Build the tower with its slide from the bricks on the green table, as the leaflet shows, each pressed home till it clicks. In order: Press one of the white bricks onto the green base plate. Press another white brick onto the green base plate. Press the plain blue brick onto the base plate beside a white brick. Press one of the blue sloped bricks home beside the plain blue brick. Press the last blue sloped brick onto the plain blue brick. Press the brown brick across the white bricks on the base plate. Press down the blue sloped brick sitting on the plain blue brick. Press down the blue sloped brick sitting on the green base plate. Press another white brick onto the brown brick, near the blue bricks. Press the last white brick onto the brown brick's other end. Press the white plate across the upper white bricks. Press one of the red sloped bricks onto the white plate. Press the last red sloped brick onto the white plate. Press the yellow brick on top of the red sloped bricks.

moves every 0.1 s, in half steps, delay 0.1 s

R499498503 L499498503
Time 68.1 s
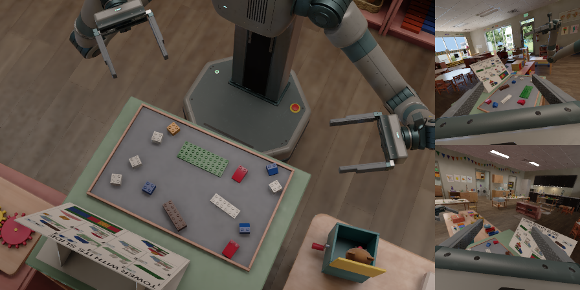C565 R457787438538514409408506462128e402856510 L584821400401510491491501600128e656874465

B498504501
B494514502
L503498503 B489528504
R511496503 B484540506
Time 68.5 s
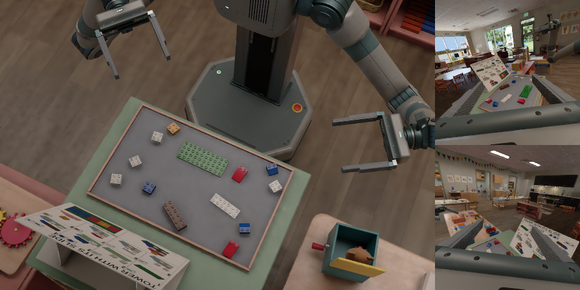C565 R462787437539514409408506461128e408856509 L590821400401511491491501600128e663874465

B480549508
B478554509
B478554509
B479550508
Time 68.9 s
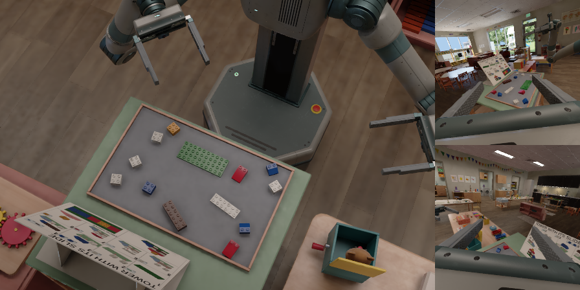C565 R487787433541514410409506459128e427856504 L616821398401510488489501599128e682874466

B483543507
B487532506
B493519504
hold
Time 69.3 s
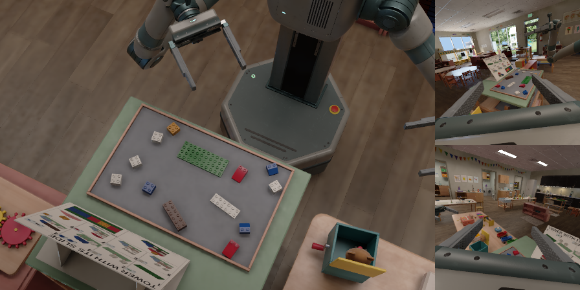C565 R509787430543514411410506458128e450856500 L638821398401510486486501599128e706874467

hold
hold
hold
hold
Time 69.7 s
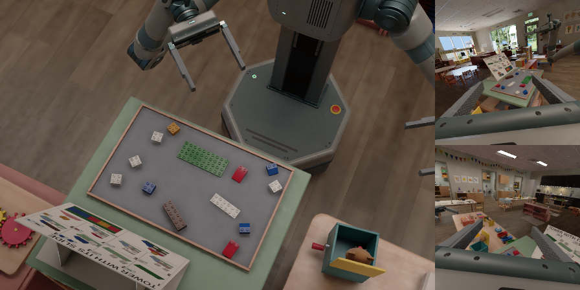C565 R507787430543514411410506458128e449856500 L636821398401511486487501599128e706874467

hold
hold
hold
R490508501500502500500 L488504503499498498500
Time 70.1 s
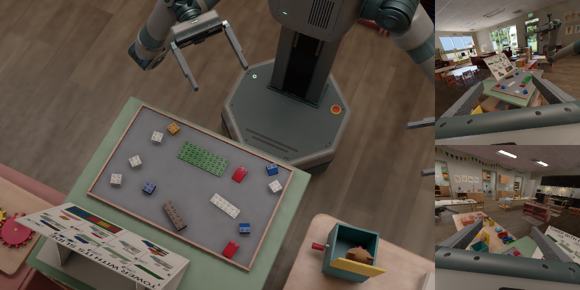C565 R508787430543514411410506458128e450856499 L638821398401510486486501599128e706874467

R482518497502504501500 L480512504501498496500
R464540490505506503500 L459528501502494491500
R446562484508510506500 L438540501502492487500
R427586477512512507500 L415556499503488482500
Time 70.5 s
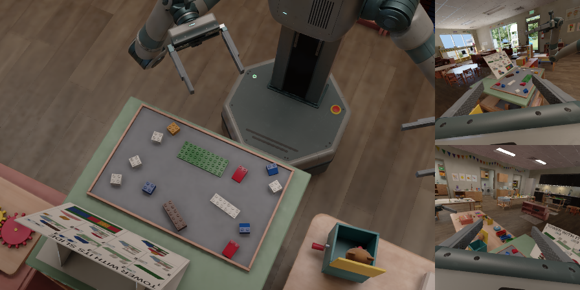C565 R505791428541516410409506460128e450858501 L634824398402513485485501599128e706875467

R415600472512516507500 L398566500504486478500
R408608468514518506500 L390574500504484478500
R405612467514518506460 L388578501504484476500
R405612467517518508460 L386580501506484477500
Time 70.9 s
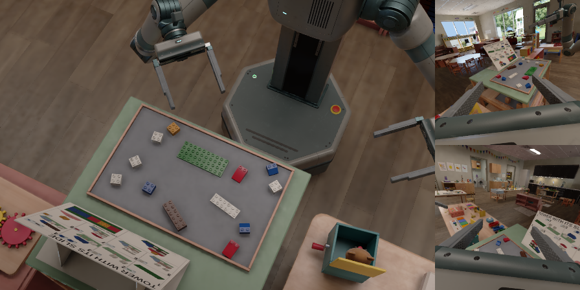C565 R490809423531525408405505469110e449868516 L615837397406526477476501597128e705877469

R403614467517518508460e510540557 L386578501506484476460e479506471
R403612467516518506460 L386578501506484477460
R403614467516518506460 L387578499506484477460
R403612467516520506500 L387578499508484477460
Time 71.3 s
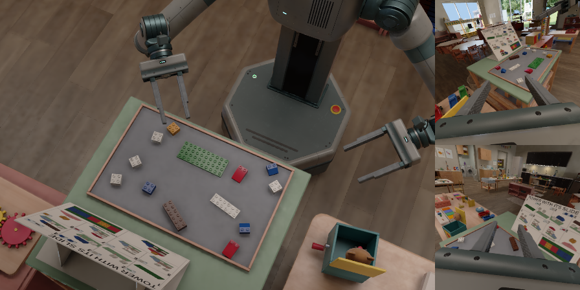C565 R474827417522534409402504478046e451874525 L597850397413539470468501595082e700878463

R406612469516520506500 L387578499508484477463
R406612469516520506500 L387578499510484476500
R406612469518518503500 L387578499510484476500e379544439
R405612467518518503500 L387578497510484478500e366548446
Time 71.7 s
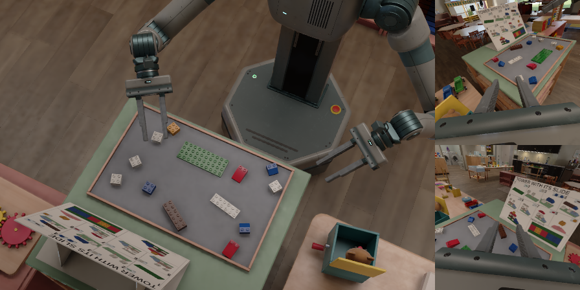C565 R461843412512542410401502488046e452877530 L581862396420550466461500592045e691882456

R405612467518518503500 L389576498510484478500
R408612468516520504500 L394574499510484478500
R408610468516520504500 L402568499509486481500
R412606469515518502500 L415558499508488483500
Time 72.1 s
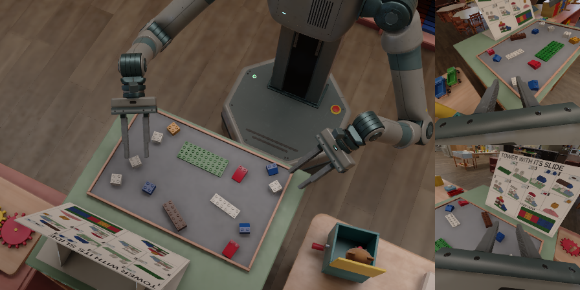C565 R445862406503550414400502498046e453878531 L563874395430561463453500588045e670889448

R417600472515516502500e512504476 L432546501507490488500
R428586475515514502500 L451534502506492490500
R440570480513514502500 L467522501
R456548485
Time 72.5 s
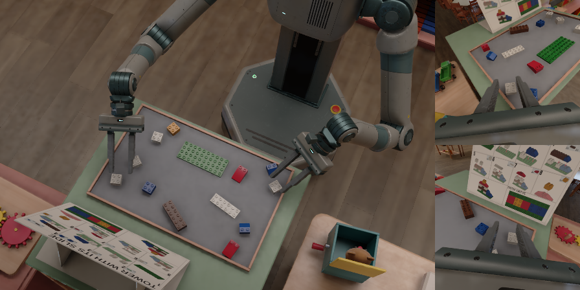C565 R432878401495558418400501506046e455879529 L552882395437567461448500585045e654892446

R473532491504508501500 L494504502
R486516496 L499500502
hold
R498500501
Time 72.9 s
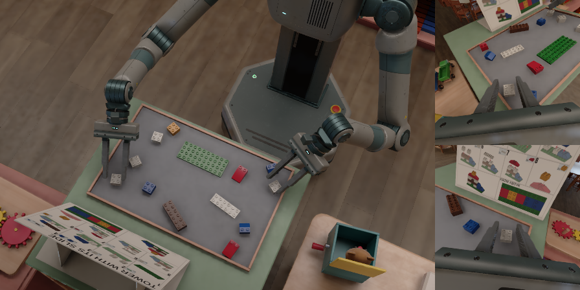C565 R427884399492560420401500510046e455879527 L550883395438568461448500585045e651893445

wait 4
R502494501 L502496501
hold
hold
L502498501
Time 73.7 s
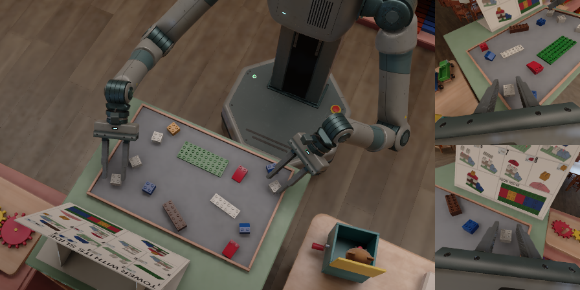C565 R427884399492560420401500511046e455879527 L550883395438568461448500585045e651893445

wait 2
R503504503 L502498501
R503514503500498500500
R503524503
R501528504501498502500
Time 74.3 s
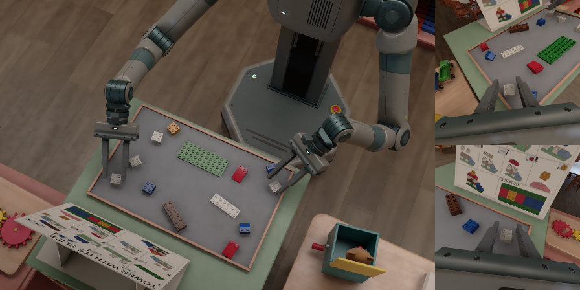C565 R427884399492560420401500510046e455879527 L550883395438568461448500585045e652893445

R501528504
R502524501
R502516501
R502510501
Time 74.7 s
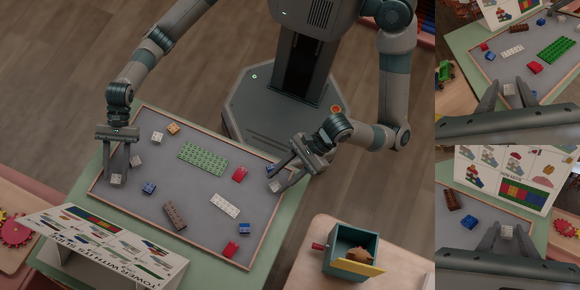C565 R427889400492560420400500510046e456881528 L550883395438568461448500585045e652893445

hold
hold
hold
R501498502500498500460
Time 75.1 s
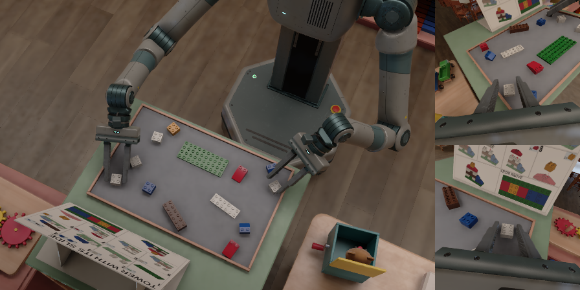C565 R427891400492560421400500510046e457881529 L550883395438568461448500585045e652893445

R501498502500498500460
R501498502500500500460
R502498501500500500490
R502496501500500500490
R502496499500500500490
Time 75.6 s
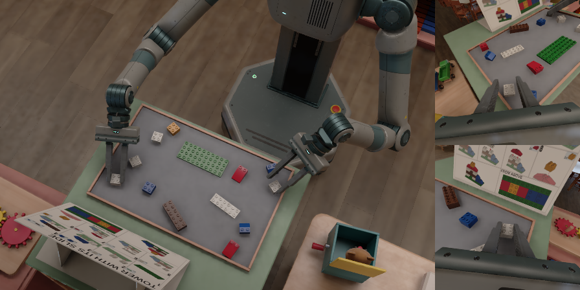C565 R427891400493560421400500509030e456881529 L550883395438568461448500585045e652893445

hold
hold
R502498501
hold
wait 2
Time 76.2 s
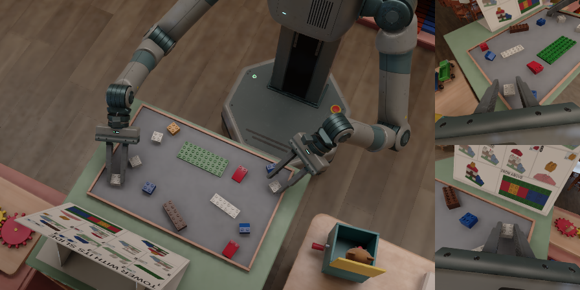C565 R427891400493560421400500509030e456881529 L550883395438568461448500585045e652893445

R505488503500498500500
R509478504500496500500
R526466509500488500500
R546462514500478500500
R568462520500468500500
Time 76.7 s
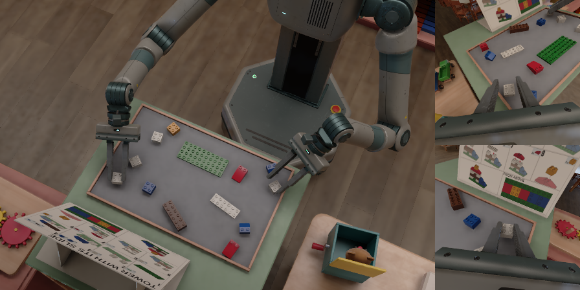C565 R429887400495560420400500506030e455880529 L550883395438568461448500585045e652893445

R582468525500460500500
R591474526499456498500e485490513
R595480527499454498500e490492509
R595484527499452498500
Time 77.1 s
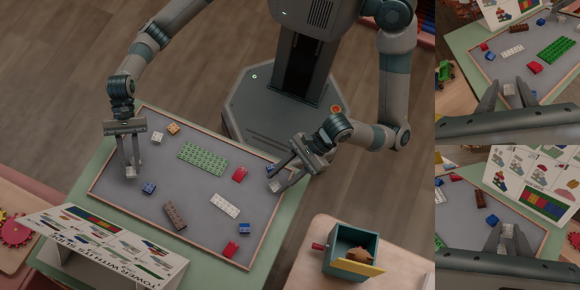C565 R444882404515560422402500481030e452878532 L550883395438568461448500585045e652893445

R596488529500452500500
R596490529500452500500
R596494529500452500500
R596496529500452500500
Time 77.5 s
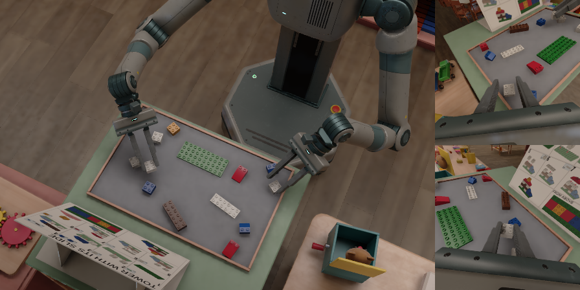C565 R457881408532560427409500459030e451877533 L550883395438568461448500585045e652893445

R596498529500452500500
R596500529500454500500
R596500529499454498500e509502474
R596504531499454498500e512504470
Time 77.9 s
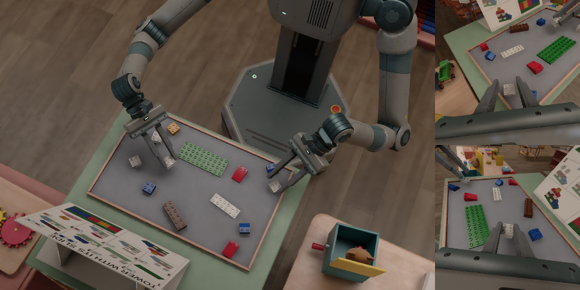C565 R474881413552560439424499435030e450876531 L550883395438568461448500585045e652893445

R594506530499454498500e514504467
R589510529500454500500e514502467
R582512526500458500500e514500467
R571512523500464500500e514502469
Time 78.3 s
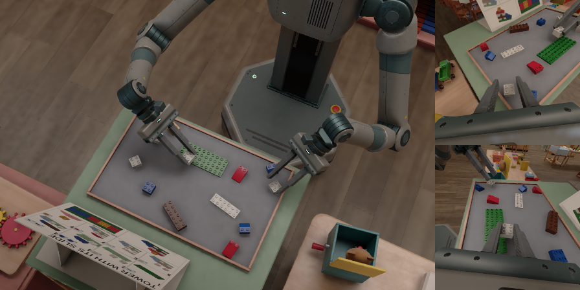C565 R488883418566560454443500418030e453876526 L550883395438568461448500585045e652893445

R560514520500472500500
R542514515500480500500
R526514511500486500500
R514508506
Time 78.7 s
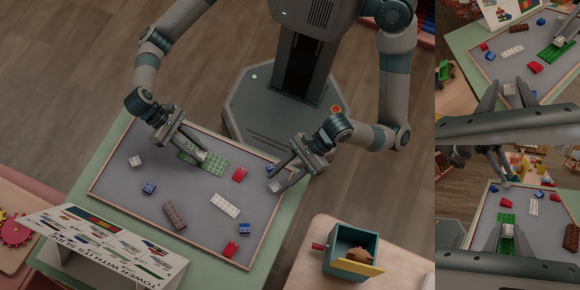C565 R496886420571560463455500411030e454877523 L550883395438568461448500585045e652893445

R507504502
hold
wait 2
R501500502
R500502500
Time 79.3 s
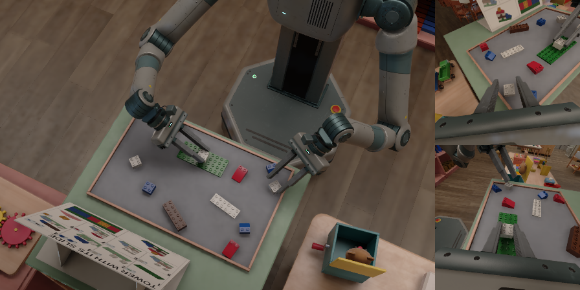C565 R497886420572560465456500410030e455877523 L550883395438568461448500585045e652893445

R500504500
R501506502
R502506501
R502506501501500502500
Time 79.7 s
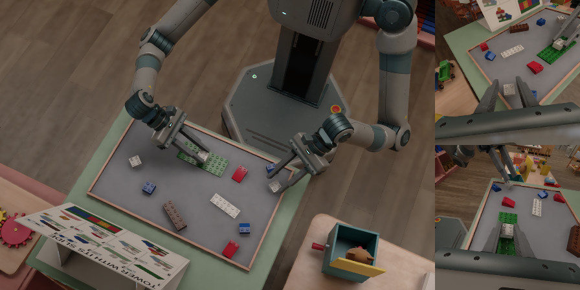C565 R497887420572560465456500410030e455877523 L550883395438568461448500585045e652893445

R501508502
R501512502
R501520504502500501500
R501526504505500503500
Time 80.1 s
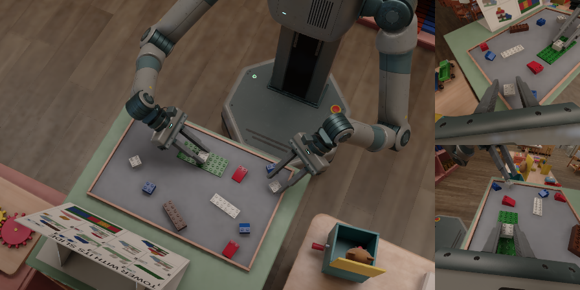C565 R497889420571560465456500410030e455878524 L550883395438568461448500585045e652893445

R501524504
hold
hold
R501516504503500503500 L500508500
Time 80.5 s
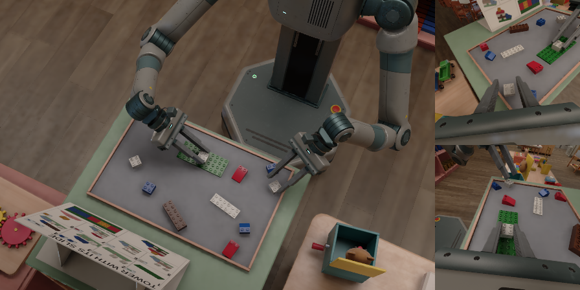C565 R497889420571560465456500410030e455878523 L551883395438568461448500585045e652893445

R501510502502500501500 L501514502502502499500
R501504502 L503524503
R501500502500500500500 L503528503
R501498502 L503528503
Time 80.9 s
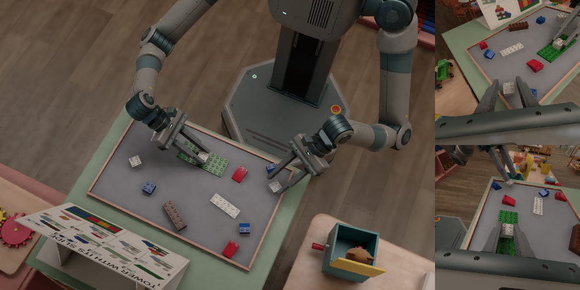C565 R497889420572560465456500410030e455878523 L551886395437568462448500586045e653893446

R501498502500500500516 L503522503
L502516501
L502510501
hold
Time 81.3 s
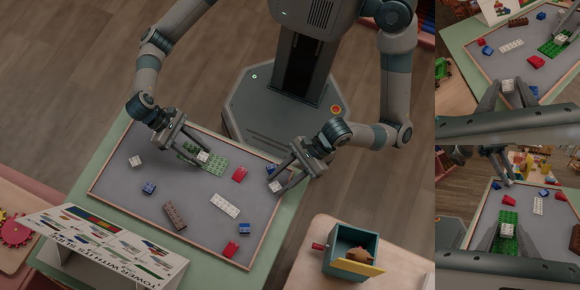C565 R497889420572560465456500410046e455878524 L551890396437568462448500586045e654894449

hold
hold
L501498502500500500460
L501498502500500500460
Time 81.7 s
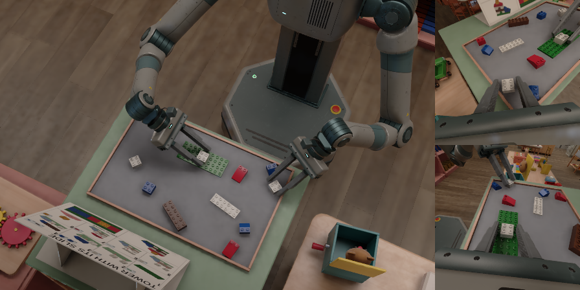C565 R497889420572560465456500410046e455878524 L551890396437568462448500586043e655894450

L501498502500500500469
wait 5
R502488501 L499488502498502501500
R501476502 L495476504498506501500
R495454497 L480462510500514500500
